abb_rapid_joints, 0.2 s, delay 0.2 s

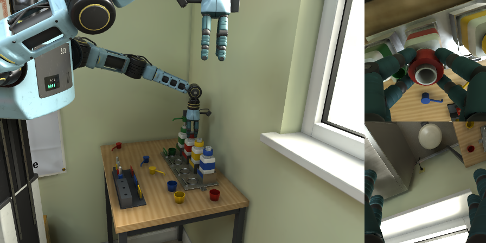R joints 123 -6 -130 16 -41 111 109, 577 -114 601, 0 0 -100, 0 100 0, 112, tips 19 -66 131, 19 66 131, -19 66 131, -19 -66 131. L joints 69 53 -92 46 -86 69 -92, 522 504 160, -2 0 -100, 10 -99 0, 21, tips 19 19 130, 19 -18 130, -19 -20 130, -19 21 130. Torso joints 873. Base. Camera 553 -787 642, -6 95 -31, 100 7 4
T_ROB_R: MoveAbsJ [123.1,-5.5,-129.8,16.1,-40.9,111.2,109.1], vmax, fine, tool0;
T_ROB_R: g_MoveTo 111.7;
T_ROB_R: Set_thumb [18.6,-65.8,131.2];
T_ROB_R: Set_index [18.6,65.7,131.2];
T_ROB_R: Set_middle [-18.6,65.7,131.2];
T_ROB_R: Set_ring [-18.6,-65.7,131.2];
T_ROB_L: MoveAbsJ [69.3,52.9,-91.7,45.9,-86.2,68.9,-91.6], vmax, fine, tool0;
T_ROB_L: g_MoveTo 20.9;
T_ROB_L: Set_thumb [19.0,18.7,129.9];
T_ROB_L: Set_index [18.6,-18.3,129.9];
T_ROB_L: Set_middle [-18.6,-20.2,130.1];
T_ROB_L: Set_ring [-18.6,20.9,130.2];
Set_torso [872.8];
Set_base [0.0,0.0,0.0];

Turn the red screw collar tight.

T_ROB_R: MoveAbsJ [122.7,-6.0,-129.9,15.1,-41.0,111.5,108.7], vmax, fine, tool0;
T_ROB_L: MoveAbsJ [68.5,53.0,-90.5,46.5,-87.4,68.7,-148.0], vmax, fine, tool0;
T_ROB_L: g_MoveTo 5.6;
T_ROB_L: Set_thumb [18.7,11.0,127.0];
T_ROB_L: Set_index [20.6,-4.4,124.9];
T_ROB_L: Set_middle [-16.6,-3.2,124.1];
T_ROB_L: Set_ring [-16.6,2.9,124.2];
Set_base [-0.1,-0.2,0.0];
